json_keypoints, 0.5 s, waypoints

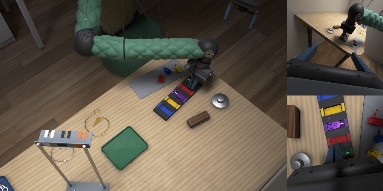R 847 -378 780, 0 -34 -94, -100 -3 1, 3. L 816 -31 897, 29 -88 -38, -92 -37 15, 110. Camera 1289 -1071 1963, -40 36 -84, 71 70 -4
{"right": {"points": [847.1, -337.5, 892.5, 858.3, -378.2, 779.5, 834.9, -378.8, 779.9]}, "left": {"points": [780.7, 74.0, 942.0, 756.5, -55.5, 906.4, 875.7, -7.3, 887.2]}}

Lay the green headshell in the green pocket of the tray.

{"right": {"points": [847.3, -336.8, 888.3, 856.6, -378.0, 775.5, 836.6, -378.4, 775.8]}, "left": {"points": [779.7, 73.5, 941.2, 755.4, -56.1, 905.8, 874.7, -7.9, 886.6]}}
